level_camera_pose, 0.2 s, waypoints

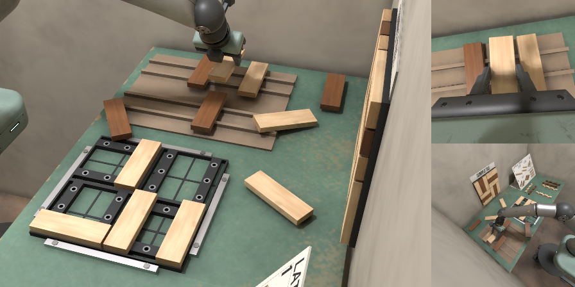R 25 683 1159, 21 80 56, 93 0 -35, 45. Camera 765, 0 64 77, 100 1 0
R506671540521580556593500465045

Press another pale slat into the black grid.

R501671520537580547579500439035
